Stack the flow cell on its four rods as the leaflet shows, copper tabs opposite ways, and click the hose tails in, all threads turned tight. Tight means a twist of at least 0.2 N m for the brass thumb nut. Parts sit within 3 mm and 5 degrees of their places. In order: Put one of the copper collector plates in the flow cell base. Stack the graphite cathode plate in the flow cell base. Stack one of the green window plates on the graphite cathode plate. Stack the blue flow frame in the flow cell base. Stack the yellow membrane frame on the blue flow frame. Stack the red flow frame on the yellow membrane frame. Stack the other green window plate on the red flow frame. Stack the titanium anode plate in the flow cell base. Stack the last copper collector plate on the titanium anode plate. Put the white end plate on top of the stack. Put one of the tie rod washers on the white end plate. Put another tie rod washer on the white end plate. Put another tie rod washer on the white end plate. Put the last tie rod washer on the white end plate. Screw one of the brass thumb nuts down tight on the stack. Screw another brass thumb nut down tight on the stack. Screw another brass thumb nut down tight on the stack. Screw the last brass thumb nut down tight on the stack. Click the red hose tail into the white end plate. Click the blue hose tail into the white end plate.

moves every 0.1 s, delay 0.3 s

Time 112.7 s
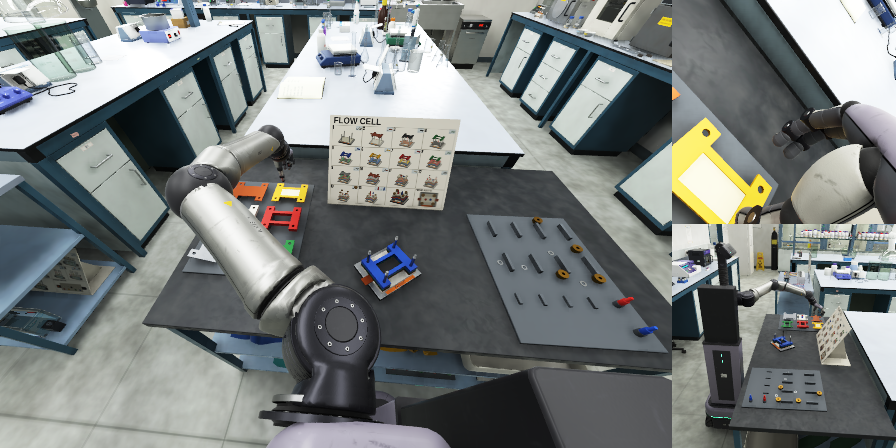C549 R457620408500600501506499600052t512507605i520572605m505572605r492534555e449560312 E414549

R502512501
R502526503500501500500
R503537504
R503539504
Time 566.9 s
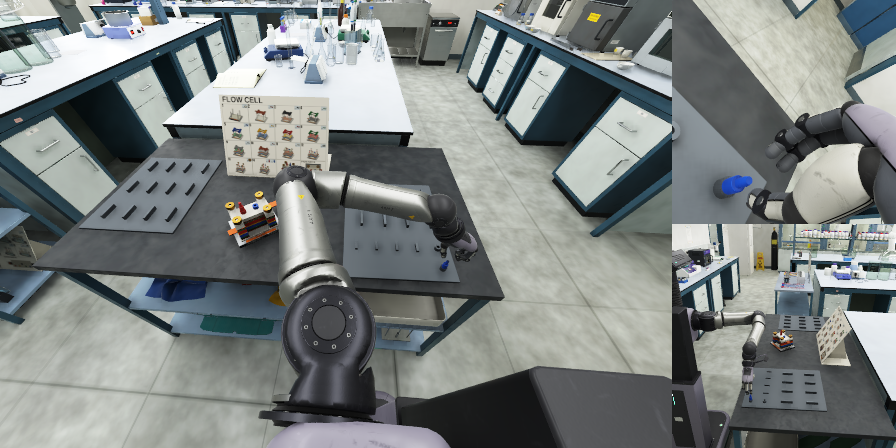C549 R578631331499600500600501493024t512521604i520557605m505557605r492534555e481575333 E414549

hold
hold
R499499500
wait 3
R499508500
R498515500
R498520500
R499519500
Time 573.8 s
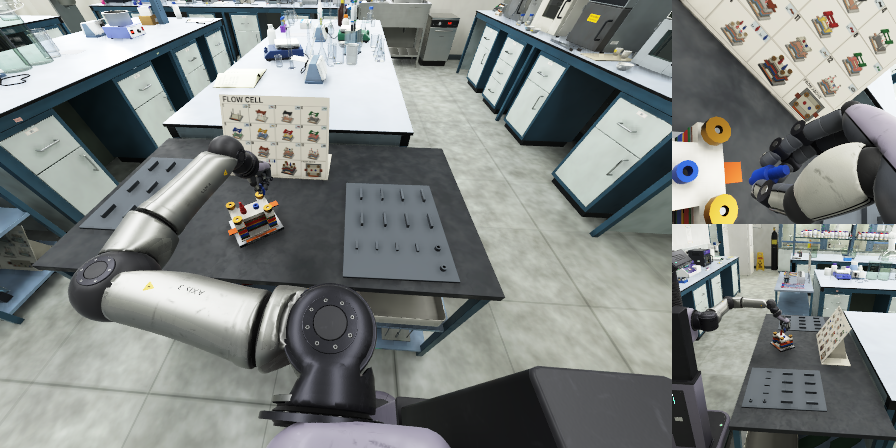C549 R445612376500600500520500598007t513528604i520548605m505547605r492536547e431571280 E414549

R499502499501499501500
hold
hold
hold
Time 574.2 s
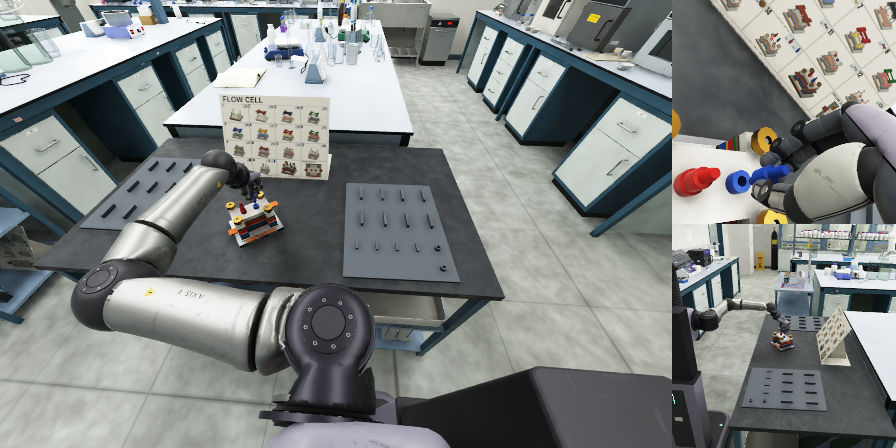C549 R438618375501600500514500599007t513528604i520548605m505547605r492536547e430574278 E414549

R500500499499500501500
R500502500499500504500t499507498m500497499
R500504500499500505500
R501506500
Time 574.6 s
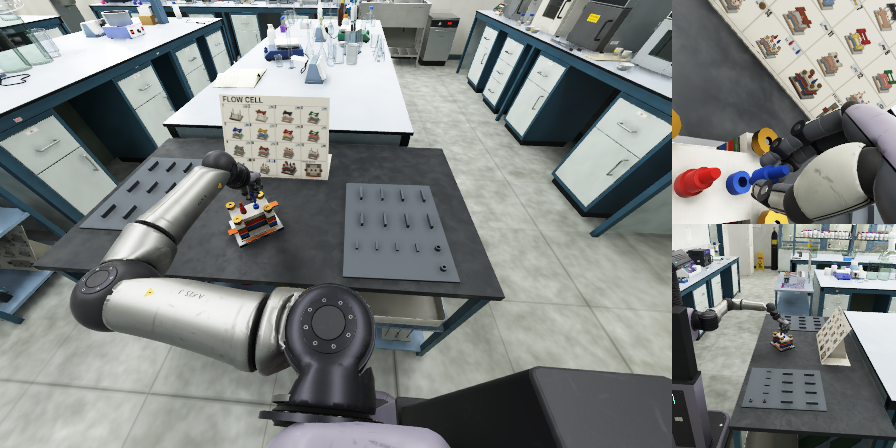C549 R438618376500600501513500599007t513528604i520548605m505547605r492536547e430573277 E414549

R501506500e500506501
R501505499
R500503499
R500502499
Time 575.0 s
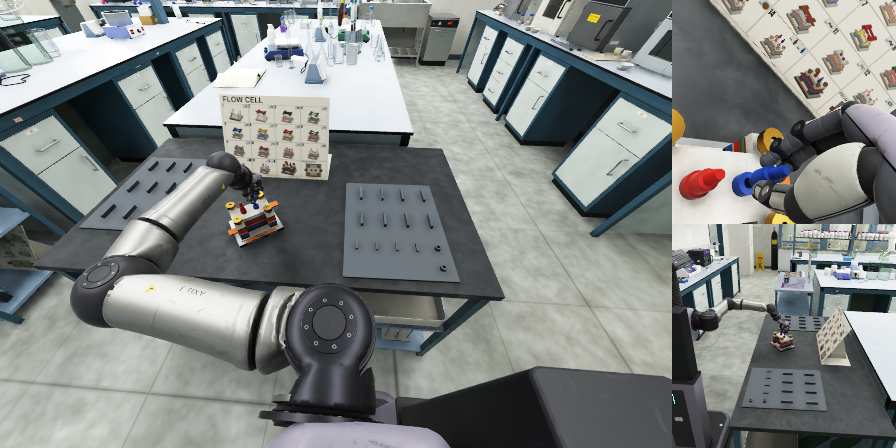C549 R438620376495600499513501599007t512528604i520548605m506547606r492536547e430573278 E414549

R501502499
R501503499
R501503499
R500503499
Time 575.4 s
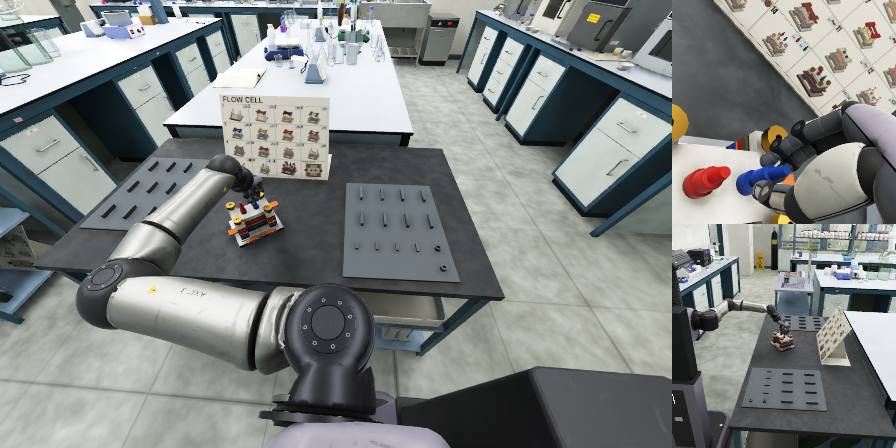C549 R438622376495600499513501599007t512528604i520548605m506547606r492536547e430574279 E414549

Rm499495498
hold
hold
hold
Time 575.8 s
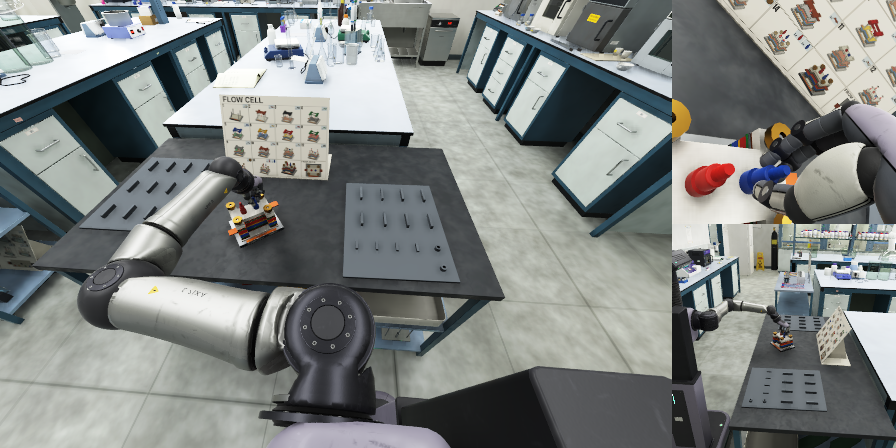C549 R438623376495600499513501599007t512528604i520548605m506547606r492536547e430575279 E414549

hold
R501499499
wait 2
R501500499t502511497i499495498m500494497
R501501499t502515495i499493497m500493496
R501503499m500492496
R501504499t502516495i499492497
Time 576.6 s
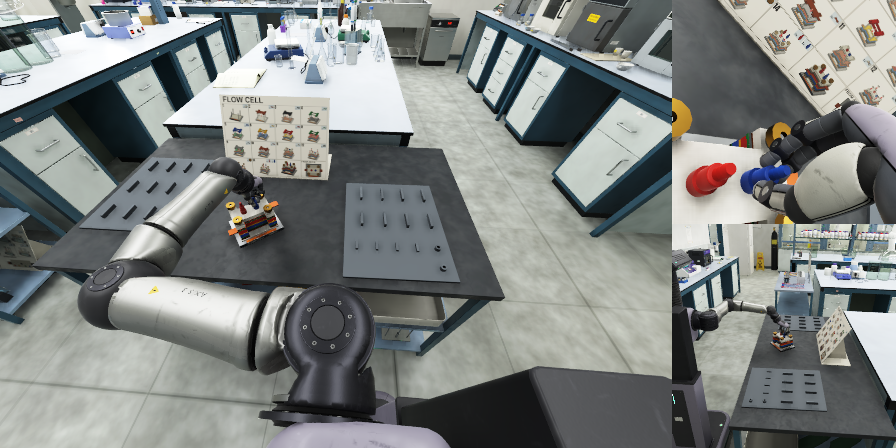C549 R438623376495600499513501599007t512528604i520548605m505547606r492536547e430575279 E414549

R501506499t502517494i498492497m500491496
R501508499t502519493i498491496m499490495
R500509499t502521492i497490496m499489495
R500511499t502522491i497489496m499489494
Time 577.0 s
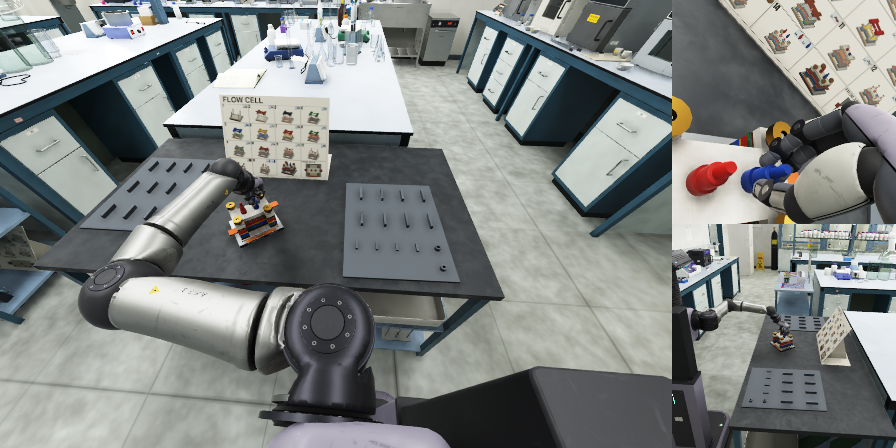C549 R438624376495600500513501599006t513529604i520547605m505546605r492536547e430575279 E414549

R500511499m500491495
R500512500
R500513500m500490494
R500514500
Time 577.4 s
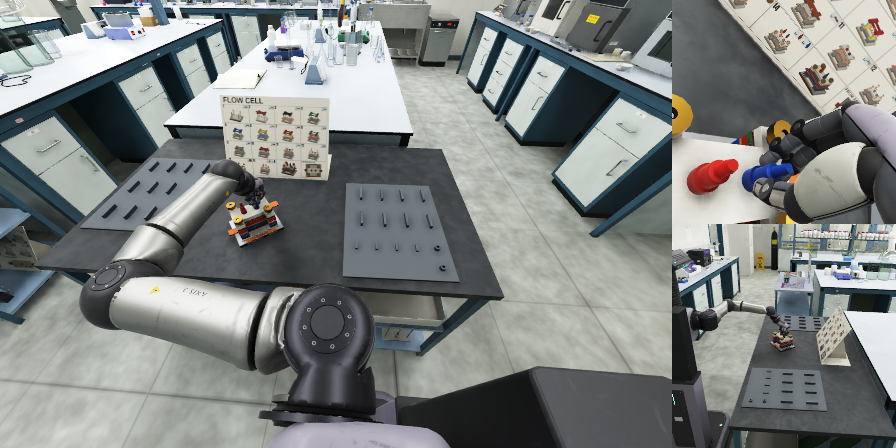C549 R438624376495600500513500599004t513529604i520548605m504545605r492536547e430576280 E414549

hold
hold
hold
hold
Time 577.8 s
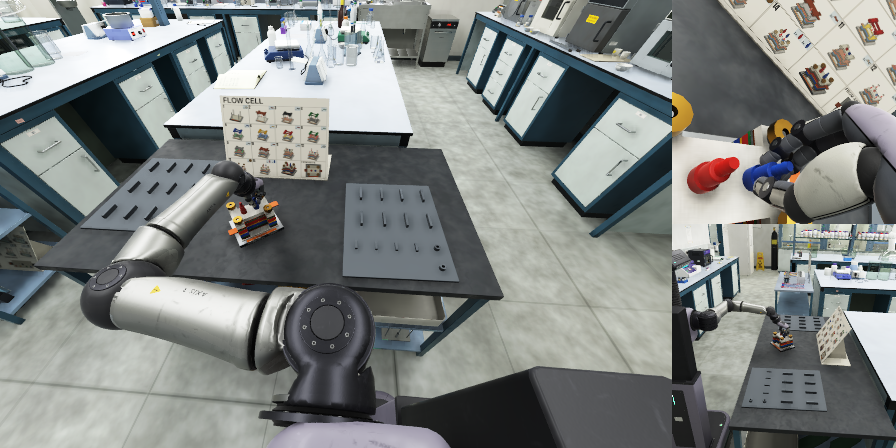C549 R438625377495600501513500599004t513530604i520548605m505545604r492536547e430576280 E414549

R499510500
R499507500
R499505500
R499502500
R499500500
R499498500
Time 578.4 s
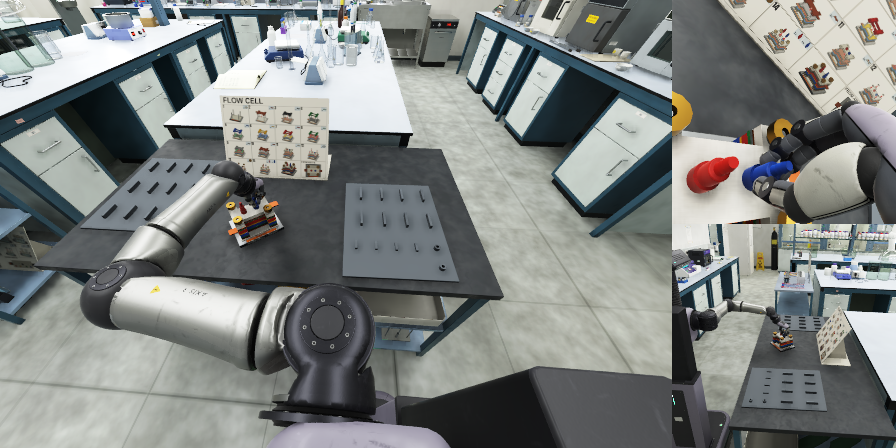C549 R438624377495600501513500599004t514530604i520548605m505545604r492536547e430576280 E414549

R499497500
R499496500
hold
R500496500
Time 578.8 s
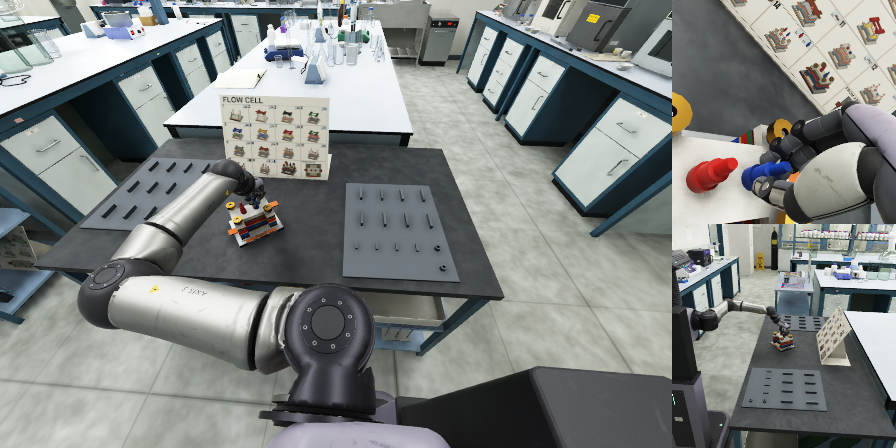C549 R438624376495600500513501599005t514530604i520549606m505545605r492536547e430575279 E414549

Re500501501
hold
hold
hold
R501499499500500500500
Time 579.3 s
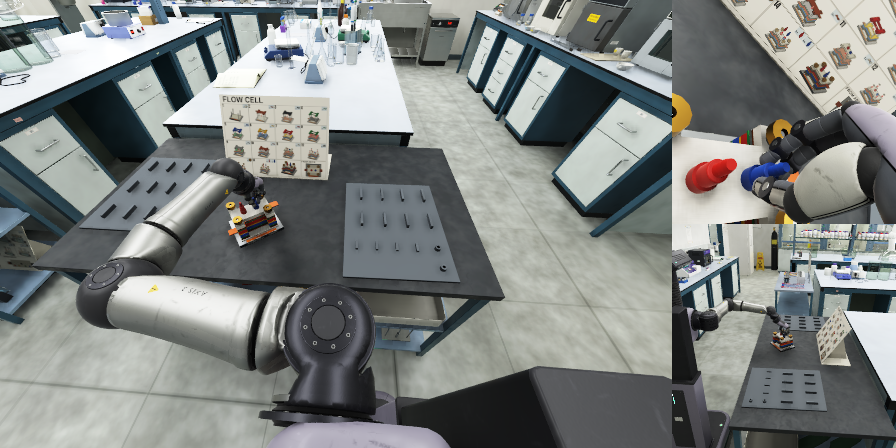C549 R438624376496600499513502599005t514529604i520549606m505545605r492536547e430574279 E414549

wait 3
Rt501519493i498490496m499490495
Rt500508497i499496498m500496498
Rt500499500i500501500m500501500
Rt500498500i500502500m501502500
Rt500497500i500503500m500504500
Rt500496500i500504500m500504500
Rt499492500i499508500m500512500r500499503
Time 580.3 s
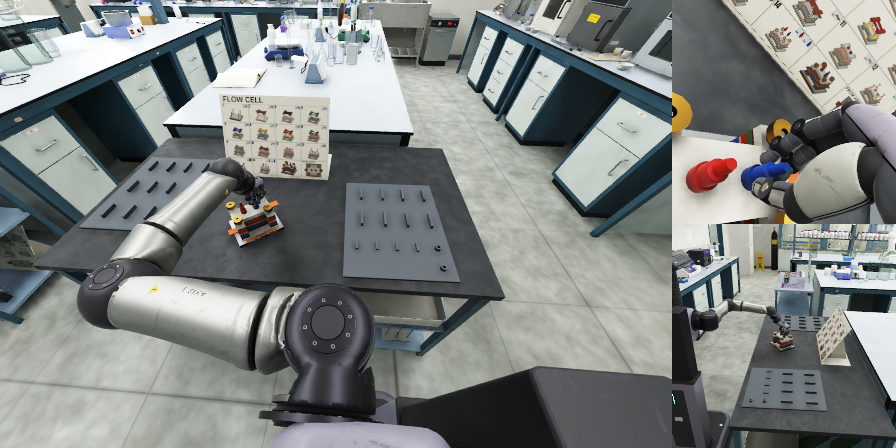C549 R439624376496600499513502599007t514528604i521550606m505546605r492536547e431575279 E414549

Rt499494500i499506500m500509500r500498505
Rt499497500r500498506
Rr500499505
hold
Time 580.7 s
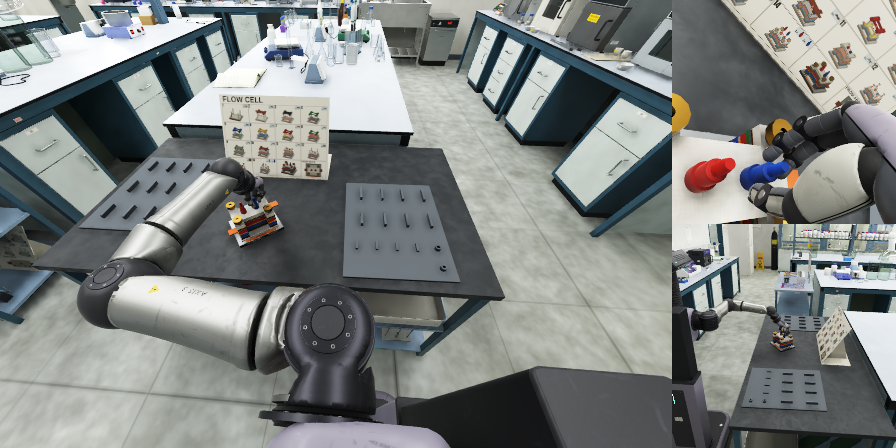C549 R439624376496600499513502599020t513523604i520556606m505553605r492535549e430575279 E414549

Rr500500502
hold
hold
R499482498t500498500i500502500m500502500
R496467495
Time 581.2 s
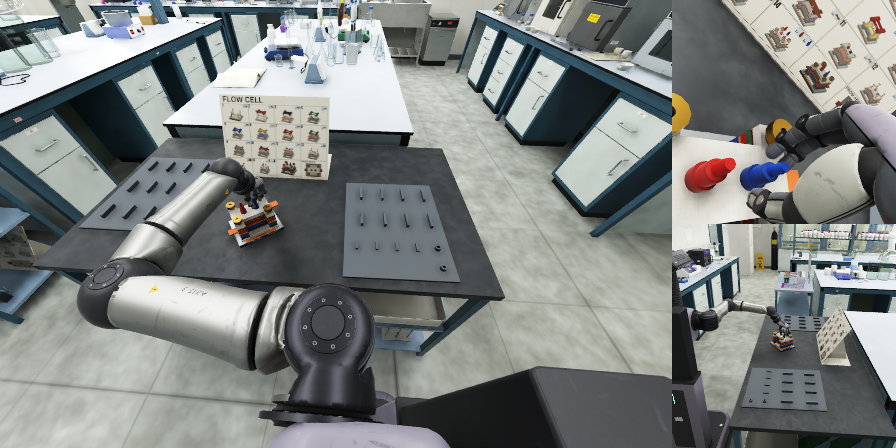C549 R439624376496600499513502599024t513521604i520558606m505557605r492534555e430575279 E414549

R486458482i500501500m500502500e498482483
R477461468e496489467
R468467457e497492457
R464472451e498497454
R463476450
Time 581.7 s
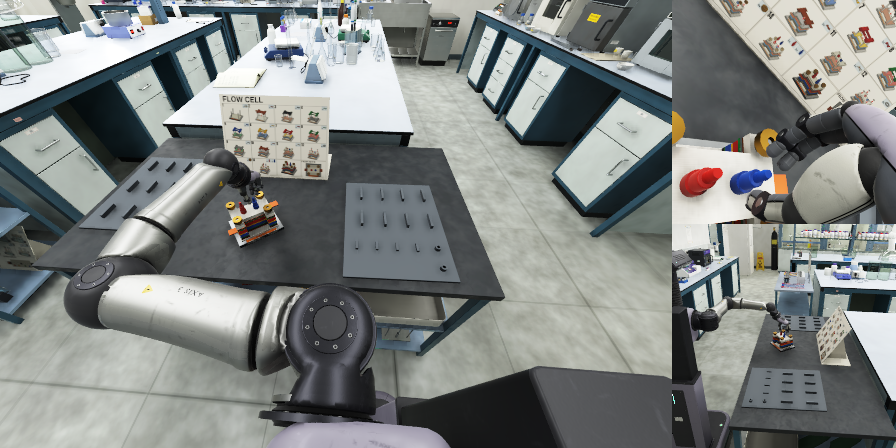C549 R437616374496600499513502599028t512519604i520560606m505559605r492534555e430570277 E414549

R465477452500500501500
R470482458
R477485467
R486491480
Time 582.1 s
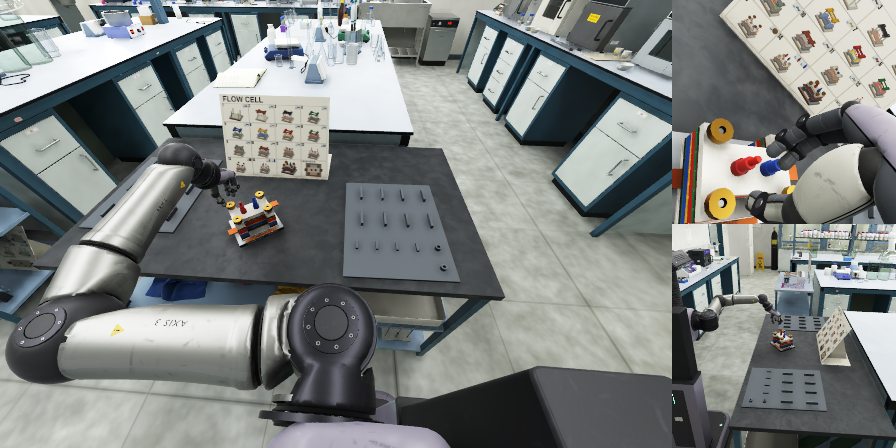C549 R426606359496600499513501599028t512519604i520559606m505559605r492534555e429569262 E414549

hold
hold
hold
hold
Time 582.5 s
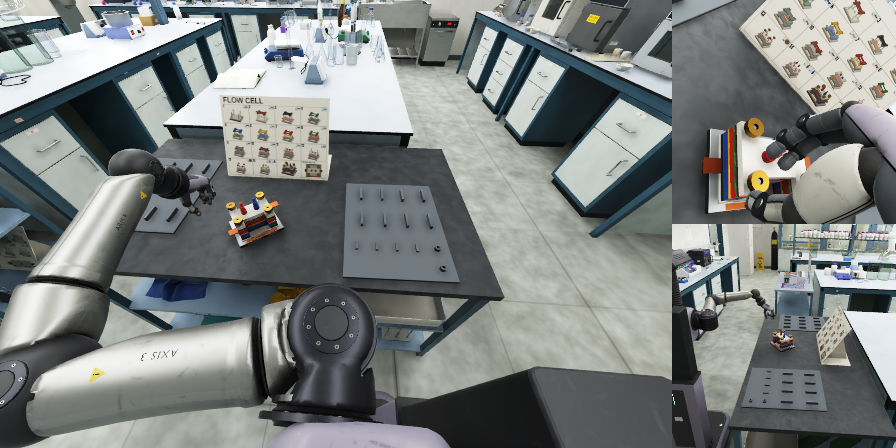C549 R417601348495600499513501599028t512519604i520559606m505559605r492534555e431568252 E414549

hold
hold
hold
hold
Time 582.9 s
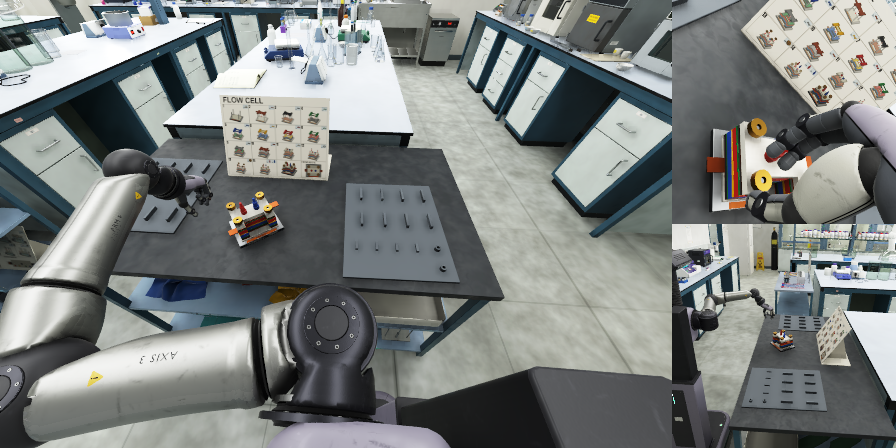C549 R416601347495600499513502599028t512519604i520559606m505559605r492534555e431568251 E414549

hold
hold
hold
hold
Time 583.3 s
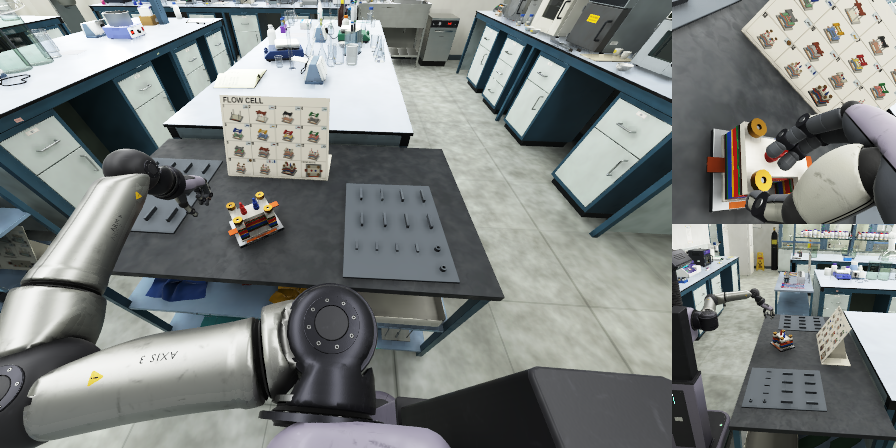C549 R416601347495600499513502599028t512519604i520559606m505559605r492534555e431568251 E414549

hold
hold
hold
hold
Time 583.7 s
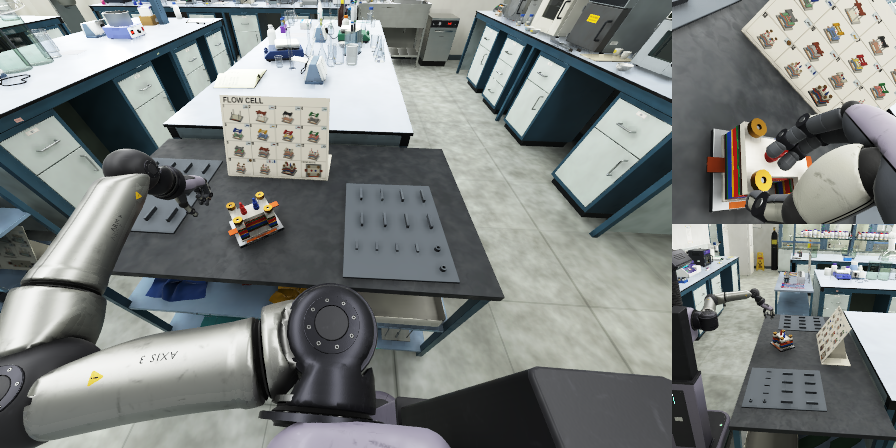C549 R416601347495600499513502599028t512519604i520559606m505559605r492534555e431568251 E414549

done
